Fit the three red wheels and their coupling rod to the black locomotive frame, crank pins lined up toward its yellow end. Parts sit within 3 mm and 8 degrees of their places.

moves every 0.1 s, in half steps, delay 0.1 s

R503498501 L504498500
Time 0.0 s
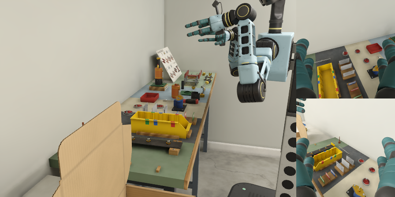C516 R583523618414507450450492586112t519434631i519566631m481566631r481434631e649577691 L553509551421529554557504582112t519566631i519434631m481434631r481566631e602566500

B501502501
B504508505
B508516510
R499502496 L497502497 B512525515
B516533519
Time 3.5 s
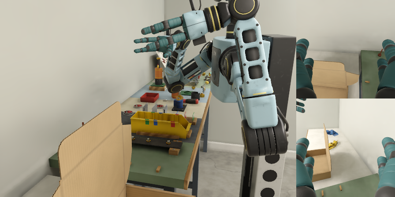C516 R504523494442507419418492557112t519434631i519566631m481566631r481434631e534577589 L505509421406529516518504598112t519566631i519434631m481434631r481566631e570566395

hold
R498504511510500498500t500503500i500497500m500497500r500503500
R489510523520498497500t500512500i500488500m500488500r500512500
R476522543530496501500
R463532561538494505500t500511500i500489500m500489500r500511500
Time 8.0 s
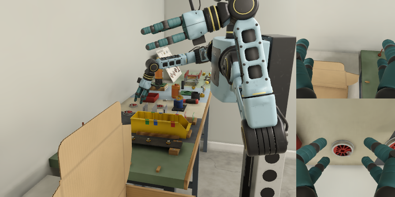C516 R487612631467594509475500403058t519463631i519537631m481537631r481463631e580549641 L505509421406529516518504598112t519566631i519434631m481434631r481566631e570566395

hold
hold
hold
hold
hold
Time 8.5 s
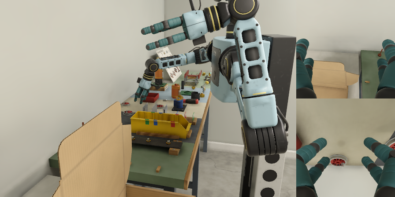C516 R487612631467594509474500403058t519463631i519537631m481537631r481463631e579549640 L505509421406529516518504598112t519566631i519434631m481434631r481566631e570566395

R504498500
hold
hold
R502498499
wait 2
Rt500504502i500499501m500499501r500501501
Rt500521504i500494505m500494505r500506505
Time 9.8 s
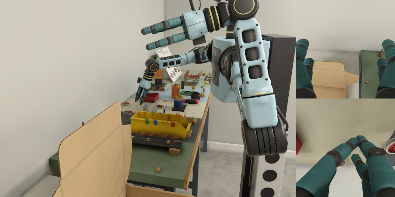C516 R487612631467594509474500403000t519517630i519526641m481516640r481484640e579549640 L505509421406529516518504598112t519566631i519434631m481434631r481566631e570566395

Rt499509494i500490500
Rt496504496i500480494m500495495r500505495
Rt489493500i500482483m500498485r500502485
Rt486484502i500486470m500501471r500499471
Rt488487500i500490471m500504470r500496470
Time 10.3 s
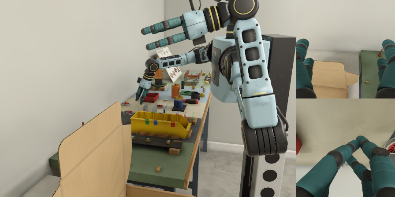C516 R487612631467594509474500403000t509511630i519520631m481508627r481492627e579549640 L505509421406529516518504598112t519566631i519434631m481434631r481566631e570566395

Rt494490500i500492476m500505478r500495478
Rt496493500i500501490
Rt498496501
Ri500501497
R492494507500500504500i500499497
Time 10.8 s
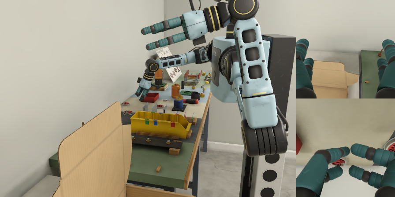C516 R487612631467594509474500403000t502499632i519515609m481512606r481488606e579549640 L505509421406529516518504598112t519566631i519434631m481434631r481566631e570566395

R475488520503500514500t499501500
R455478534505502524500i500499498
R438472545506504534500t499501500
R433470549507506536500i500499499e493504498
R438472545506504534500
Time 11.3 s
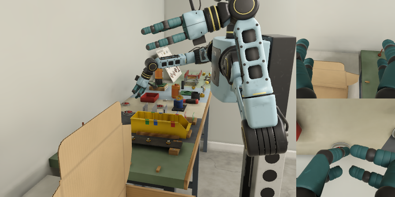C516 R478608638454588512473499404000t501500632i519513606m481513606r481487606e579550640 L505509421406529516518504598112t519566631i519434631m481434631r481566631e570566395

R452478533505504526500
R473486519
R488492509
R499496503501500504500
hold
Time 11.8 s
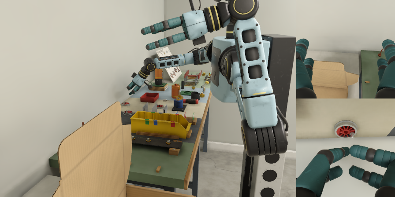C516 R471605642445582515471498404000t501500632i519513606m481513606r481487606e578551640 L505509421406529516518504598112t519566631i519434631m481434631r481566631e570566395

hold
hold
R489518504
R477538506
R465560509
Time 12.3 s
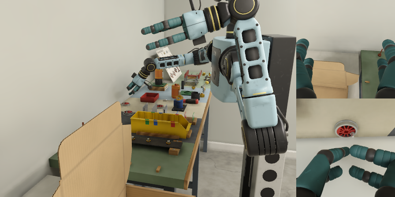C516 R470606643444581515472498404000t501500632i519513606m481513606r481487606e578551640 L505509421406529516518504598112t519566631i519434631m481434631r481566631e570566395

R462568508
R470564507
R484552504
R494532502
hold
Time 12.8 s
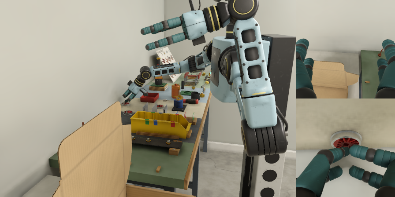C516 R464619644444582515472498404000t501500632i519513606m481513606r481487606e571562635 L505509421406529516518504598112t519566631i519434631m481434631r481566631e570566395

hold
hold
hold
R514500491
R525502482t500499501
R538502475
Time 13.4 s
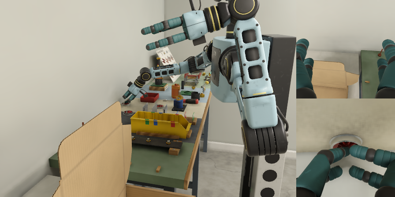C516 R465620644444581515471498404000t501501632i519513606m481513606r481487606e572561635 L505509421406529516518504598112t519566631i519434631m481434631r481566631e570566395

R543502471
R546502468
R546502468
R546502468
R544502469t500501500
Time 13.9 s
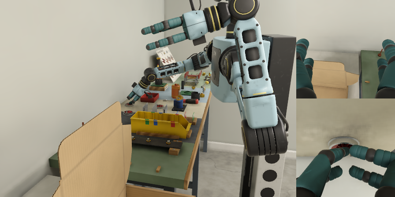C516 R472620638444581515471498404000t501500633i519513606m481513606r481487606e577557638 L505509421406529516518504598112t519566631i519434631m481434631r481566631e570566395

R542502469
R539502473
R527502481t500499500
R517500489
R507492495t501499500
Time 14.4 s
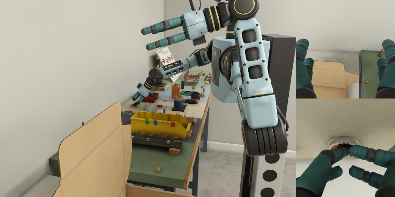C516 R479620633444581515471498404000t501500633i519513606m481513606r481487606e582551640 L505509421406529516518504598112t519566631i519434631m481434631r481566631e570566395

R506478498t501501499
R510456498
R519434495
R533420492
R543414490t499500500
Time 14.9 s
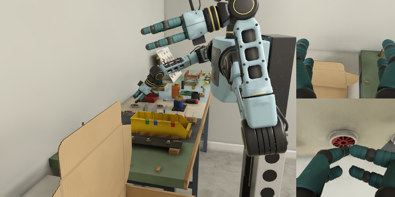C516 R482613632444581515471498404000t502500632i519513606m481513606r481487606e584542642 L505509421406529516518504598112t519566631i519434631m481434631r481566631e570566395

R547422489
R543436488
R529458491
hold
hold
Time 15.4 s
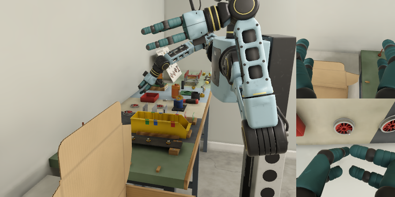C516 R489600630444581515471498404000t501500632i519513606m481513606r481487606e587524641 L505509421406529516518504598112t519566631i519434631m481434631r481566631e570566395

hold
hold
hold
Rt501497502i500502503m500502503r500498503
Rt505480506i500512515m500512515r500488515
Rt511458506i500532525m500532525r500468525
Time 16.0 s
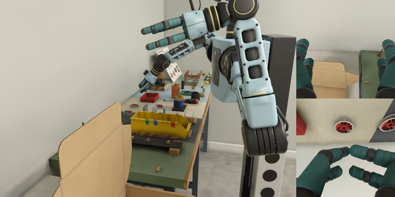C516 R489599630444581515471498404000t501500633i519513606m481513606r481487606e587523641 L505509421406529516518504598112t519566631i519434631m481434631r481566631e570566395

Rt514445499i500543522m500544522r500457522
Rt510457494i500538512m500538512r500462512
Rt505472492
Rt504487495i500514499m500514499r500486499
Rr500492499
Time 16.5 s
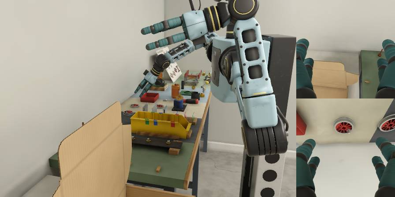C516 R489599630444581515471498404103t516440633i519559632m481558632r481442632e587523641 L505509421406529516518504598112t519566631i519434631m481434631r481566631e570566395

hold
R501494502499500496500t501512500i500488500m500488500r500512500
R499488503497500486500i500488500m500488500r500512500
R495474504494502472500t500511500i500489500m500489500r500511500
R491458503490500463500t500511499i500490499m500490499r500510499
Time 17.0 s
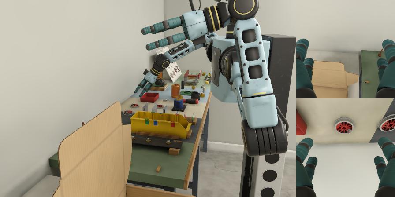C516 R489599630446583515471498404097t519444632i519557632m481557632r481443632e587523641 L505509421406529516518504598112t519566631i519434631m481434631r481566631e570566395

R485446506490500461500t500511500i500489500m500489500r500511500
R481442507491498469500t500512500i500489500m500489500r500511500
R479464508492500479500t500505500i500489500m500488500r500512500
R481500505497500491500t500505500i500496500m500495500r500505500
R482536504t500504500i500496500m500496500r500505500
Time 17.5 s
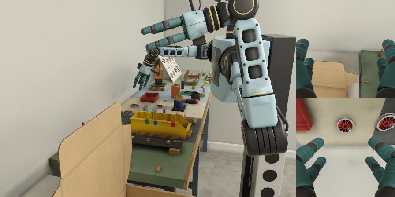C516 R486590632465593509471499404067t519459631i519542631m481542631r481458631e580545641 L505509421406529516518504598112t519566631i519434631m481434631r481566631e570566395

R486558503t500505500i500494500m500494500r500506500
R491566503t500515498i500477496m500477496r500523496
R493568505t500506499i500492499m500492499r500508499
R494568502t500497500i500504500m500504500r500496500
R497568503r500489501
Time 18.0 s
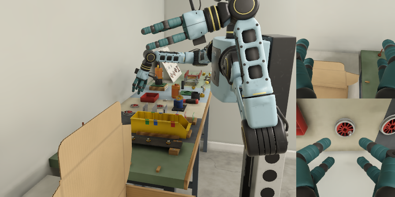C516 R483600633467594509471499404040t519471630i519526630m481526630r481474630e577553639 L505509421406529516518504598112t519566631i519434631m481434631r481566631e570566395

R498560501
R498546501
R500530500
hold
hold
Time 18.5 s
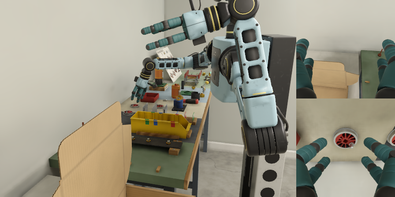C516 R482611633467594509471499404057t519463631i519537631m481536631r481464631e577558638 L505509421406529516518504598112t519566631i519434631m481434631r481566631e570566395

hold
hold
R493516505497500486500
R483532506492500473500
R477544506490498461500
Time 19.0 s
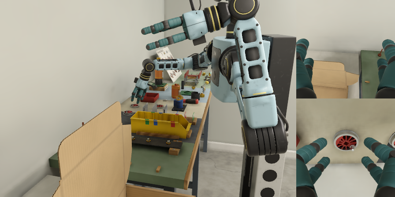C516 R482613634470595508471499404057t519463631i519537631m481536631r481464631e576559637 L505509421406529516518504598112t519566631i519434631m481434631r481566631e570566395

R475546503488498457500
R481538501491498459500
R489530498491498465500
R495518498495498476500
R499512498498500488500
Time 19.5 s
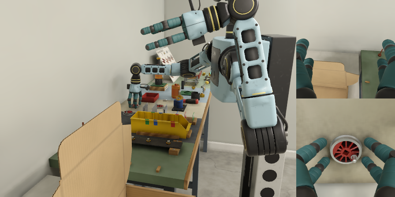C516 R478622634497600500472499404057t519463631i519537631m481536631r481463631e558566628 L505509421406529516518504598112t519566631i519434631m481434631r481566631e570566395

hold
hold
Rm500501500
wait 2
R503504501t500512500i500488500m500489500r500512500
R503502501
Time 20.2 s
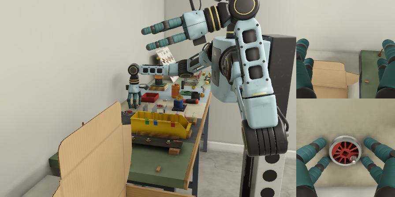C516 R478622634500600500472500404057t519463631i519536631m481536631r481463631e554566626 L505509421406529516518504598112t519566631i519434631m481434631r481566631e570566395

Rt500509500i500492500m500493500r500508500
R503502501t500511498i500482496m500482496r500518496
Rt500521492i500466486m500465486r500535486
Rt500529487i500457476m500454475r500546475
Rt500526488i500460478m500457476r500544476
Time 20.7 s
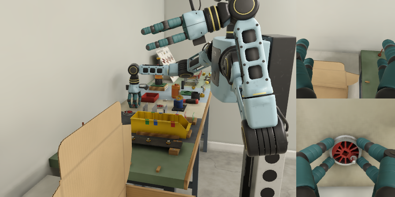C516 R478622634500600500472500404033t519476630i519524630m481527630r481473630e554566626 L505509421406529516518504598112t519566631i519434631m481434631r481566631e570566395

Rt499523490i500462479m500459478r500541478
Rt499522491i500463481m500460480r500539480
R503498501t499521492i500464482m500461481r500538481
R503490501501500504500
R503476501503500509500m500462481
R503454501506500521500
R504436500509500535500
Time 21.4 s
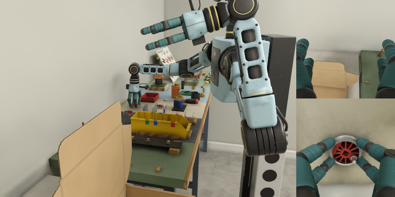C516 R478620634497600501472500404032t520477629i519524630m481526630r481474630e555566627 L505509421406529516518504598112t519566631i519434631m481434631r481566631e570566395

R508426499510500543500
R507428497510500545500
R507448495508500533500t499520493i500465483r500538482
hold
hold
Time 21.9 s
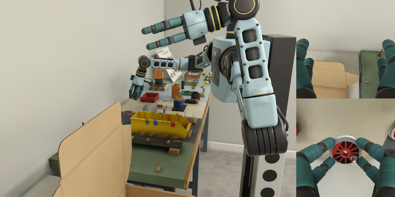C516 R478608634471595508471499404032t520476629i519524630m481526630r481474630e570561635 L505509421406529516518504598112t519566631i519434631m481434631r481566631e570566395

hold
hold
hold
R503484497499504509500
R503466490501508519500t499519493i501466483m501463482r501537482
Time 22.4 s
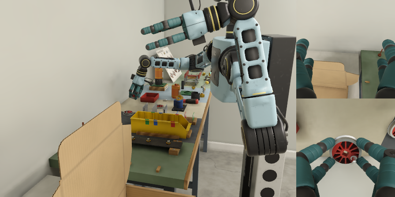C516 R478607634470595508472499404032t520476629i519524630m481526630r481474630e571560636 L505509421406529516518504598112t519566631i519434631m481434631r481566631e570566395

R505436473498514529500
R505414451495520534500
R505406421490524536500
R503416394483526534500t499520493i501465483m501462482r501538482
R501440371476524532500
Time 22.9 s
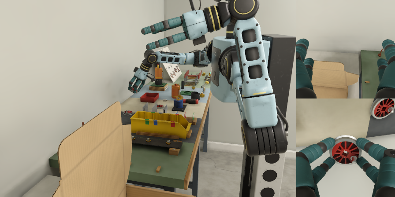C516 R478594626452587511461490408032t520476629i519524630m481526630r481474630e578554639 L505509421406529516518504598112t519566631i519434631m481434631r481566631e570566395

R502464361468522529500
R501482354462518523500
R502492352455516517500
R502496352453516505500i501466483m501463482r501537482
R502498352453516494500
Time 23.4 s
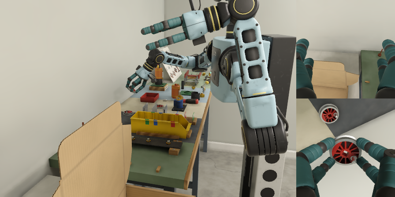C516 R478587594439579497451460423032t520476629i519524630m481526630r481474630e574564635 L505509421406529516518504598112t519566631i519434631m481434631r481566631e570566395

R502498350459518481500
R503496347464518473500
R503496347471520468500i501466483m501463482r501537482
R506494349476522464500i501466483m501463482r501537482
R506494350480522463500t498519493i501466483m501463482r501537482
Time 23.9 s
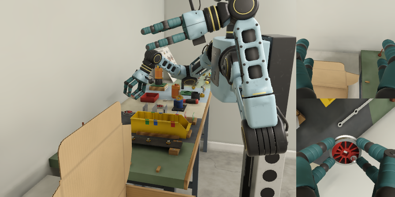C516 R478588567450585485436452440032t520476629i519524630m481526630r481474630e559575622 L505509421406529516518504598112t519566631i519434631m481434631r481566631e570566395

R508494350484524463500i501466483m501463482r501537482e394504386
R508498350489524464500i501466483m501462482r501537482e398478397
R508502350491526465500t499520492i501465482m501461480r501538481e404454408
R510518355496528465500t499521492i501464482m501461480r501539480e412442413
R509538364500530466500t499522492i501464481m501460479r501540480e430450409
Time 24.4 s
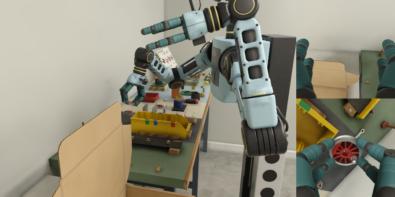C516 R479588536471594484416467457032t519476629i519524630m481526630r481474630e537574601 L505509421406529516518504598112t519566631i519434631m481434631r481566631e570566395

R508568384505530466500i501463481m501460479r501540479e453474402
R506588406509530467500i501463481m501460479r501540480e472494402
R503586435515526467500i501463481m501460479r501540480
R502570461519520470500i501464481m501460479r501539480
R502542482515512477500i502464481m501460479r501539480
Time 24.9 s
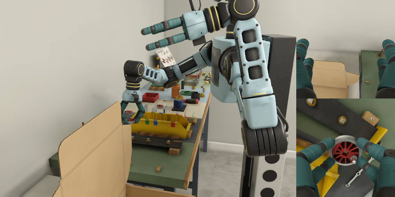C516 R480602515493600494404491475032t519476629i519524630m481526630r481474630e526569581 L505509421406529516518504598112t519566631i519434631m481434631r481566631e570566395

Rt499521492i502464481m501460479r502539480
Ri502464481m502460479r502539480
R503500503i502464481m502460479r502539480
R503500503i502464481m502460479r502540480
Rt499522492i502463481m502460479r502540480
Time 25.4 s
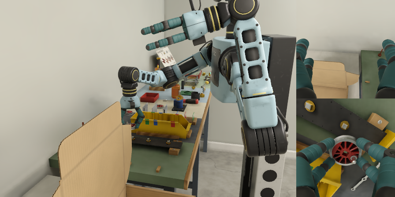C516 R481606514500600500402500478032t519476629i519524630m481526630r481474630e525567574 L505509421406529516518504598112t519566631i519434631m481434631r481566631e570566395

Ri502463481m502460479r502540480
Ri502463481m502460479r502540480
R503498503t499521492i502464481m502460479r502539480
R504498505i502464481m502460479r502539480
Ri502464481m502460479r502539480
Ri502464481m502460479r502540480
Ri502463481m502460479r502540479
